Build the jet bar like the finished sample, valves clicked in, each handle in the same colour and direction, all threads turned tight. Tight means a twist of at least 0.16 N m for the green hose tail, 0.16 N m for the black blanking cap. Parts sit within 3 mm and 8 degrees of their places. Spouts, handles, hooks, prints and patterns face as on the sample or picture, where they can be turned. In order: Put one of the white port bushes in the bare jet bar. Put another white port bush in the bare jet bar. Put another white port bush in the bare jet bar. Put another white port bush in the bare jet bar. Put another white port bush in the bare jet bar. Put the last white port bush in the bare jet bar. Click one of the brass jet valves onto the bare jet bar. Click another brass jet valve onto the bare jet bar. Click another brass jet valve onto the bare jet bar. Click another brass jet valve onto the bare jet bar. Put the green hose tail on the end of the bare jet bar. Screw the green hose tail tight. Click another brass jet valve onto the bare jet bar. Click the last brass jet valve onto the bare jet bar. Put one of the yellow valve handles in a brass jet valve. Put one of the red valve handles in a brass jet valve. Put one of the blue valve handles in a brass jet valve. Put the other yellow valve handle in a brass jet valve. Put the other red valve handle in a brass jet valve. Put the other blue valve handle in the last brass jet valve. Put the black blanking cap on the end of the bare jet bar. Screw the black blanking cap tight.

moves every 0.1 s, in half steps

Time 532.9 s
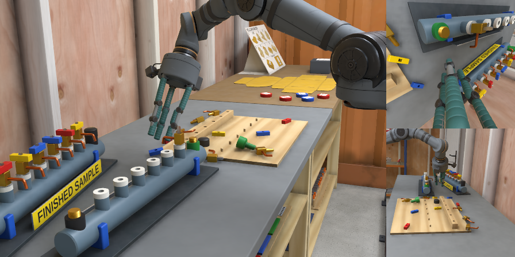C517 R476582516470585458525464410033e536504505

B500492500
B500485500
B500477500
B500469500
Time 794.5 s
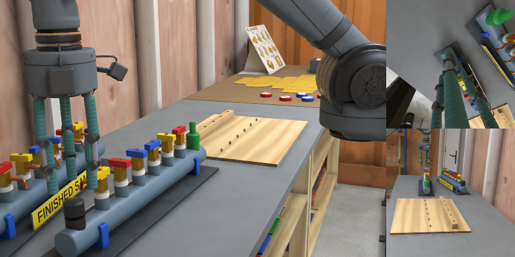C517 R450569410500600500403500523050e508480409

R498512501
R496526501
R498534501
R498532501
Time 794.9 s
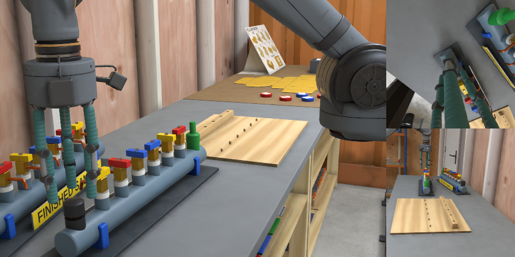C517 R450574410500600500403500523050e506482409

R500528500
R500522500
R500512500
hold
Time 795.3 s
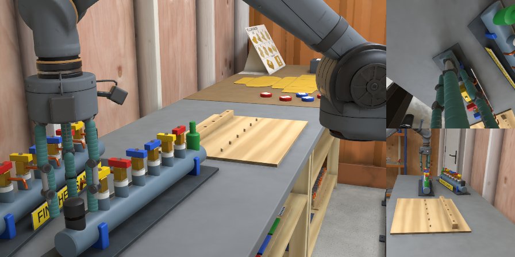C517 R450579410500600500403500523050e505483409

hold
R500498500500500500460
R500500500499500498460
R500500500500500500460
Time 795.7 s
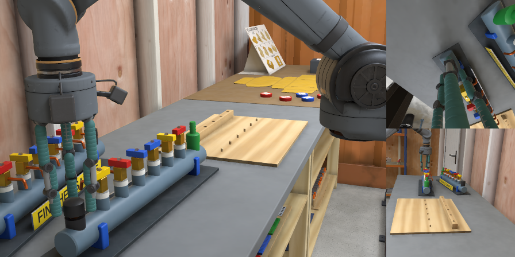C517 R450579410500600500403500523040e505483409

R500500500500500500460
R500500500500500500464
hold
hold
